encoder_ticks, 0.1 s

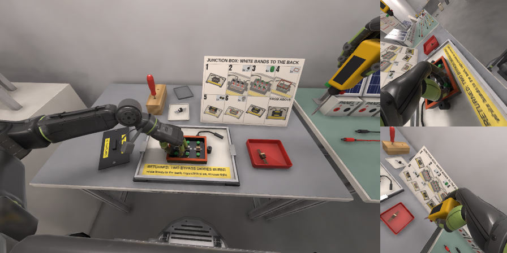R joints 120 69 -78 90 99 -93 5, 455 -379 331, 0 0 -100, 94 34 0, 36, tips 17 21 124, 21 71 126, 4 72 125, -13 67 121, -28 67 109. L joints 76 53 -83 121 97 -53 -27, 363 77 32, 1 -6 -100, -2 100 -6, 11, tips 15 -34 123, 24 -61 125, 6 -59 125, -10 -43 56, -22 -42 51. Torso joints 393. Base. Head 4 48. Camera 101 3 480, 66 4 -75, 7 -100 0
3408,2838,1162,3074,3175,995,2107,36,17,21,124,21,71,126,4,72,125,-13,67,121,-28,67,109,2908,2646,1102,3425,3147,1449,1741,11,15,-34,123,24,-61,125,6,-59,125,-10,-43,56,-22,-42,51,393,0,0,2048,2091,2598

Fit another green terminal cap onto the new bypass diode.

3409,2837,1162,3073,3175,993,2107,21,18,55,112,21,52,120,5,60,121,-12,62,120,-28,67,109,2910,2642,1102,3427,3143,1448,1749,13,15,-31,124,24,-61,125,6,-59,125,-10,-43,55,-21,-42,50,393,0,0,2048,2092,2598
